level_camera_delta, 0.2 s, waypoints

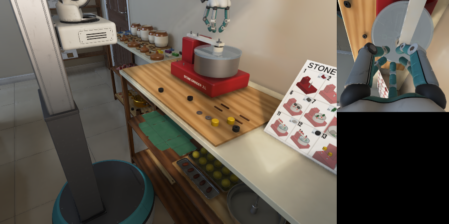R 226 192 1066, 0 100 1, 98 0 -20, 33, tips 0 -25 147, 24 -8 147, 14 20 146, -14 20 147, -23 -7 146. Base. Camera 1347, 0 53 85, 100 0 0

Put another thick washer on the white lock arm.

R490517466500513501501t500500500i500500500m500500500r500500500l500500500 B500500500
